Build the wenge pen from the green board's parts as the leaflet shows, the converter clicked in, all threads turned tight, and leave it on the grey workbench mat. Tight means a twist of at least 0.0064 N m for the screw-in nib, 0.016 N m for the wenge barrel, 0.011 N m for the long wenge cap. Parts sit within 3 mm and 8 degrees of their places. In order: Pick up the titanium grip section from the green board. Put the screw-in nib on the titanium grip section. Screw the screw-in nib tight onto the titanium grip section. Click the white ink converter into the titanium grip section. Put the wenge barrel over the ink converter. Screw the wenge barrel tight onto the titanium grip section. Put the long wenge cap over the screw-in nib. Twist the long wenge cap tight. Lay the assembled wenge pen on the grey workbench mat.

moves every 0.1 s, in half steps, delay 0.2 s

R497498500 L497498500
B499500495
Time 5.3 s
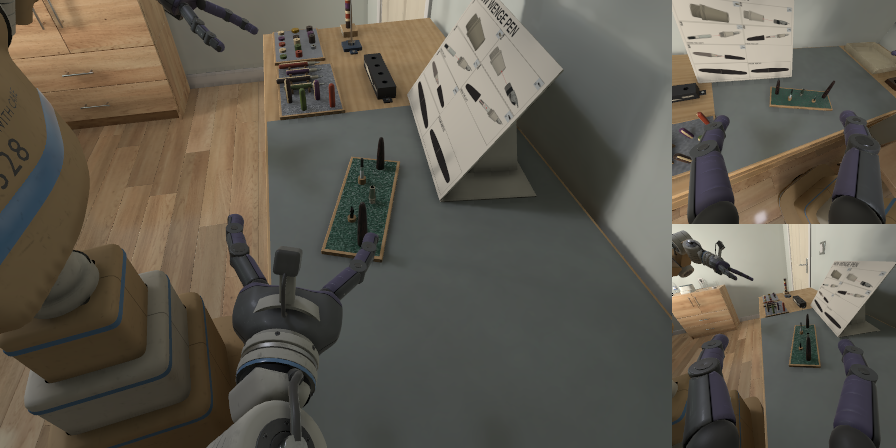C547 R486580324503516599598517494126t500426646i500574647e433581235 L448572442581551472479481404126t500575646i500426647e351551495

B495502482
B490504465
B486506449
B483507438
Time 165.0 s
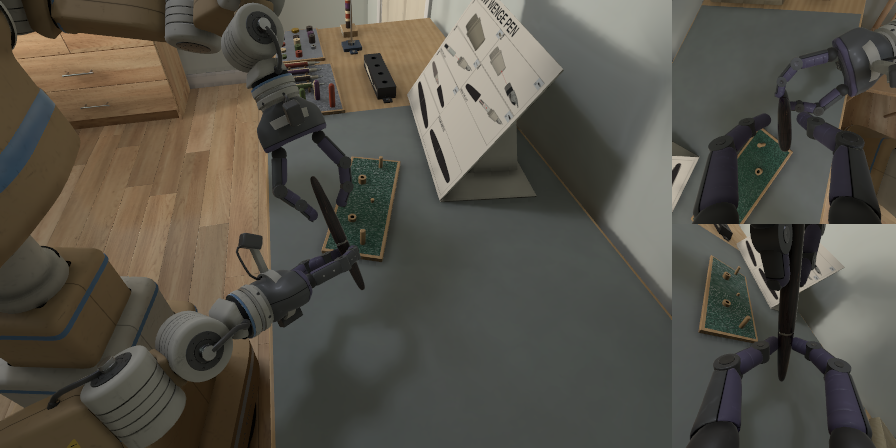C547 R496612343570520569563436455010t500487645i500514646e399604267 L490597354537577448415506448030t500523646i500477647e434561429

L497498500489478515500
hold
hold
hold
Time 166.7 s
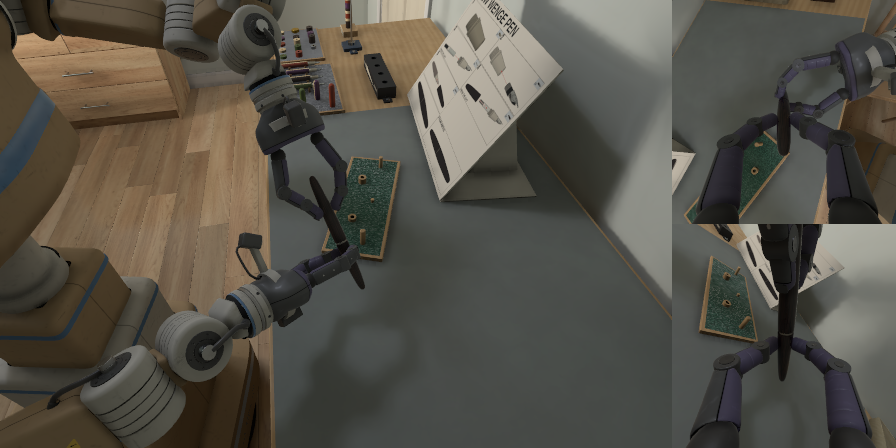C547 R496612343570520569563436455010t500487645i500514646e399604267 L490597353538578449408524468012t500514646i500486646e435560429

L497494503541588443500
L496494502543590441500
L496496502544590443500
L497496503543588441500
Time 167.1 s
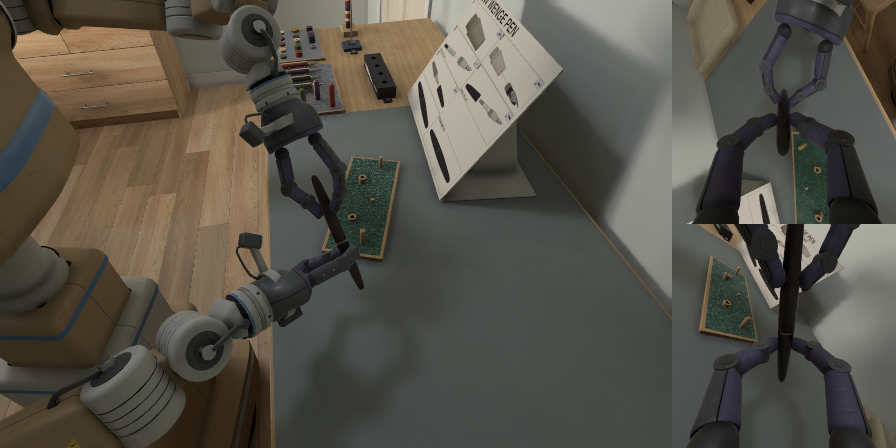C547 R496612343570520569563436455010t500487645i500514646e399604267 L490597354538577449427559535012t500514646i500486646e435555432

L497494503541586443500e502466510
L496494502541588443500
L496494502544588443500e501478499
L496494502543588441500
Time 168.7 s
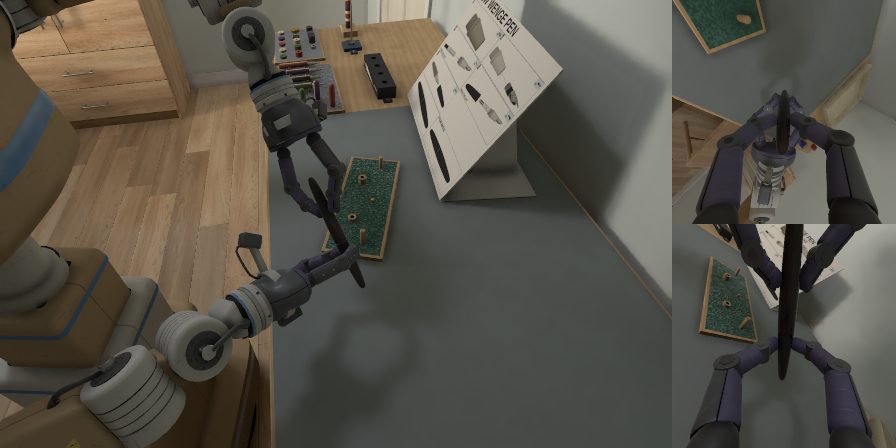C547 R496612344569520569563436455010t500487645i500514646e399604267 L490598354538577449565439455012t500514646i500486646e434532435

L496494502541584446500
L497494503535572453500
L497496503525552466500
L497494503513530480500
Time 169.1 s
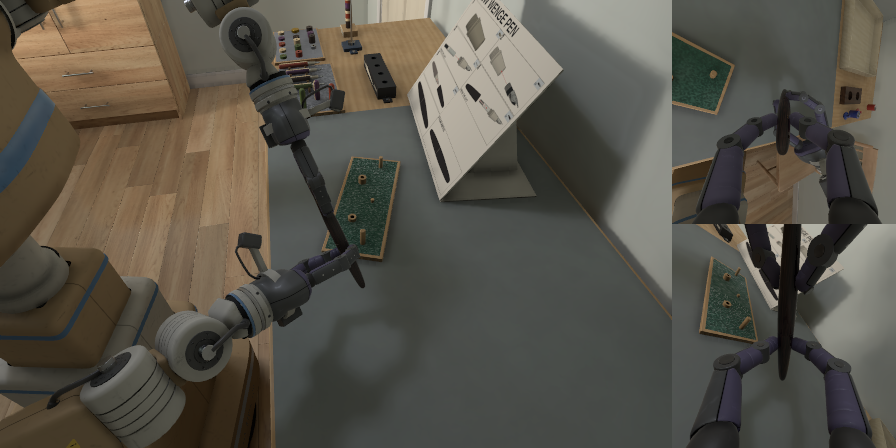C547 R496612344569520569563436455010t500487645i500514646e399604267 L490598354537578449504444417012t500514646i500486646e433527433

hold
hold
L497496500500500500500
hold
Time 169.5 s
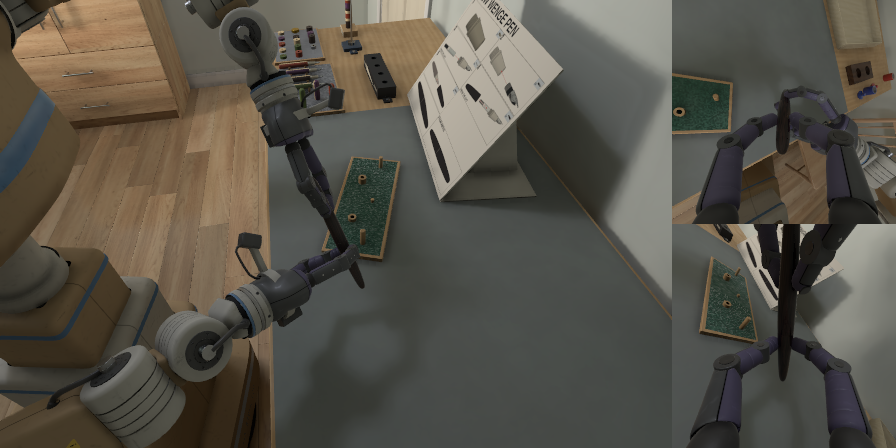C547 R496612344569520569563436455010t500487645i500514646e399604267 L490597354538577449487450414012t500514646i500486646e433526433

hold
L496494502
L496494502501502499500
L496494502508516488500
L496496502516532479500
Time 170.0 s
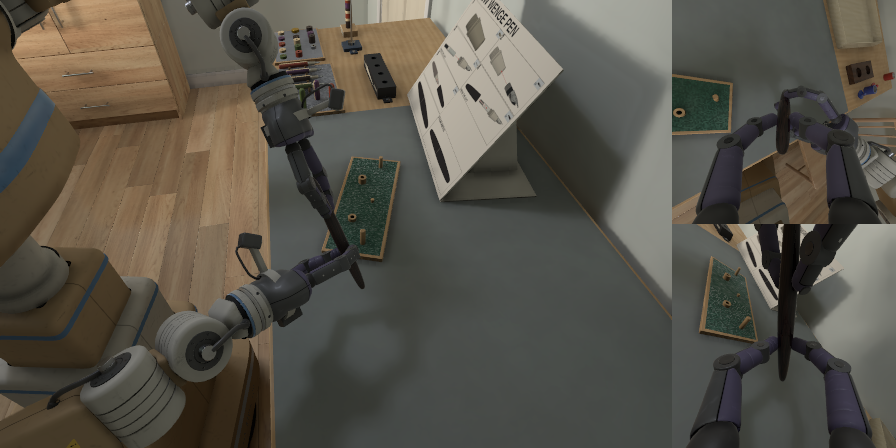C547 R496612344570520569563436455010t500487645i500514646e399604267 L490597354538577449487450414012t500514646i500486646e433526433

L496494502519540474500
L496494502517536475500
L496496502511524485500
hold
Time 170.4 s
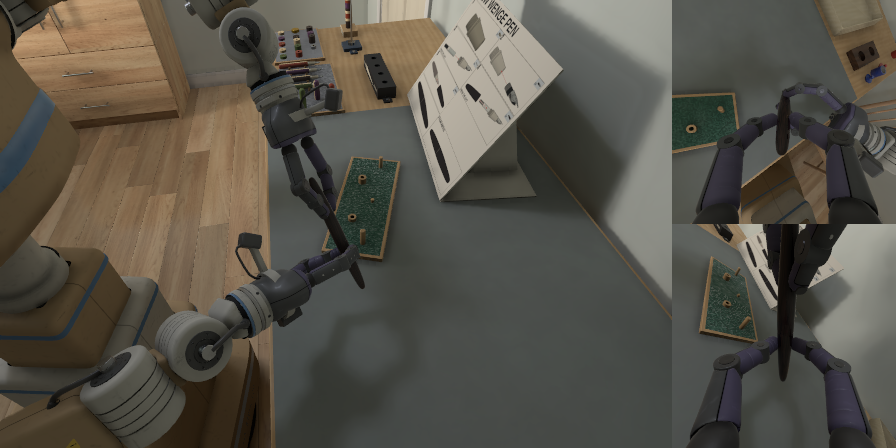C547 R496612343570520569563436455010t500487645i500514646e399604267 L490597354538577449461463415011t500514646i500486646e432523432

hold
hold
Lt500496498i500506498
L496496502500498500500t500501500i500501500
Lt500502500i500498500
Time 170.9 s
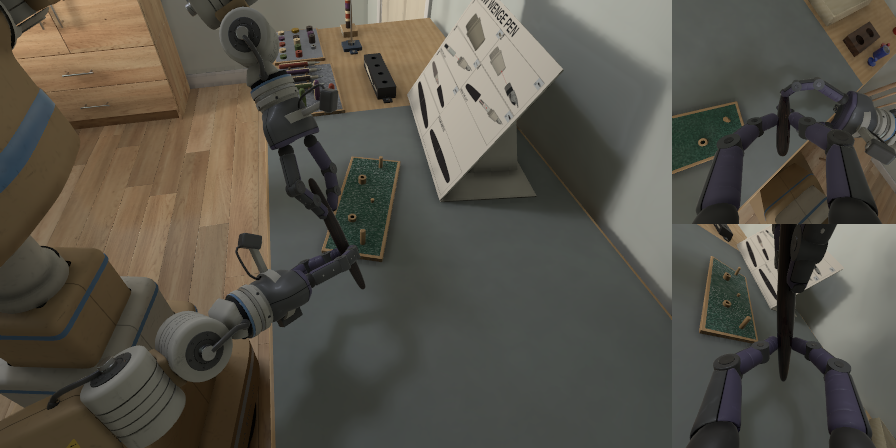C547 R496612343570520569563436455010t500487645i500514646e399604267 L490597354537577449454468417011t500513646i500486646e432523432

L496496502503504497500t500504500i500496500
L497498500511524485500t500511500i500489500
L497498500521544471500t500511500i500489500
L497496500525554463500t500507500i500493500e495480479
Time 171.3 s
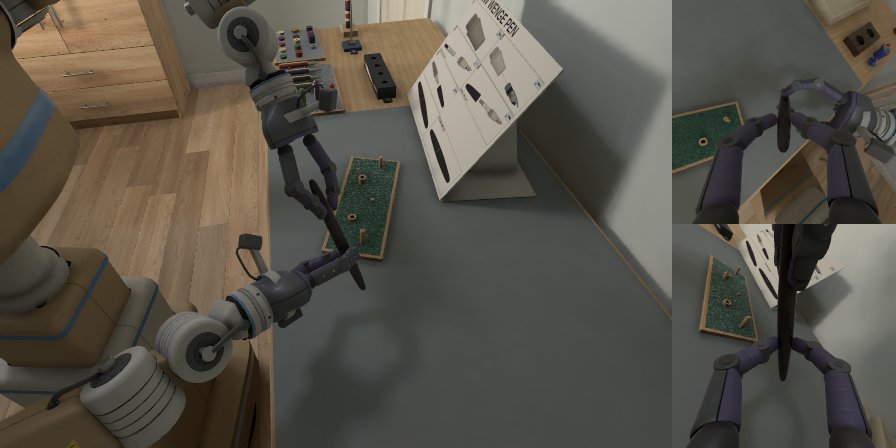C547 R496612343570520569563436455010t500487645i500514646e399604267 L490597354537578449451470418017t500517646i500483646e432522431

R496496502499500499500 L497498500527554465500
R496496502488500489500 L496506504517534478500
R497496503476500481500 L495516506508514491500
R497496503469500477500e509490490 L495522506
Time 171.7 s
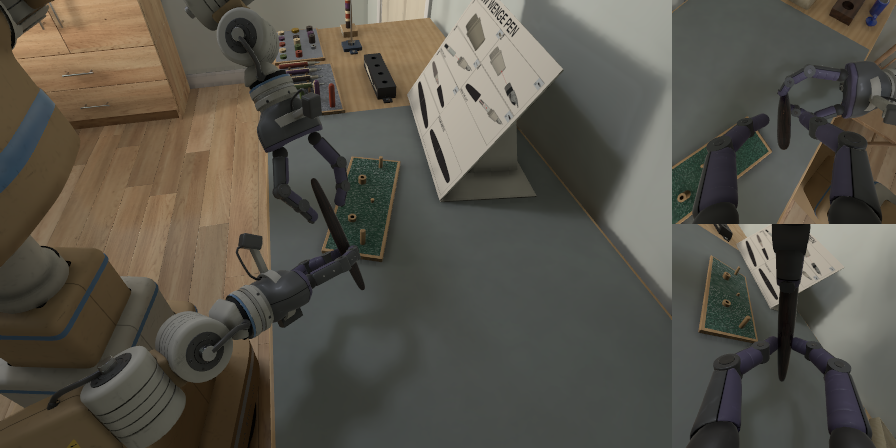C547 R496612343570520569562435456010t500487645i500514646e399604267 L490597354537578449421498439035t500526646i500475646e430518429

R499496501469500477500 L494522503501500501500
R497496500469500477500 L496520502
R496496502471500479500 L497516500
R496496502471500479500 L499516499
